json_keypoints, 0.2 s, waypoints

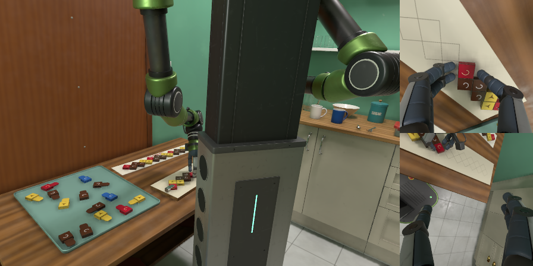R 203 -179 244, 56 0 -83, 72 -49 48, 126, tips 0 -75 146, 12 74 147, -12 74 147. L 335 7 40, 0 0 -100, -99 15 0, 39, tips 0 28 145, 12 -28 146, -12 -28 147. Base. Camera -675 320 570, 90 -30 -31, -30 -95 5
{"right": {"points": [135.6, -179.5, 343.1, 149.8, -142.9, 208.2, 255.3, -215.1, 278.9], "thumb": [0.0, -74.9, 145.6], "index": [11.5, 73.7, 146.7], "middle": [-11.5, 73.7, 146.7]}, "left": {"points": [335.4, 7.1, 159.9, 305.6, 11.8, 40.0, 364.4, 3.0, 39.8], "thumb": [0.0, 28.5, 145.4], "index": [11.5, -28.4, 146.5], "middle": [-11.5, -27.8, 146.5]}, "base": [0.0, 0.0, 0.000]}

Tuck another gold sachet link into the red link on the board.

{"right": {"points": [135.3, -179.4, 343.2, 149.6, -142.8, 208.3, 255.1, -215.0, 279.0], "index": [11.5, 73.6, 146.8], "middle": [-11.5, 73.6, 146.8]}, "left": {"points": [329.5, 27.4, 179.6, 306.0, 28.1, 58.3, 364.2, 18.6, 61.4], "thumb": [0.0, 28.6, 145.3], "index": [11.5, -27.5, 146.9], "middle": [-11.5, -27.6, 146.6]}, "base": [-0.2, -0.2, 0.000]}
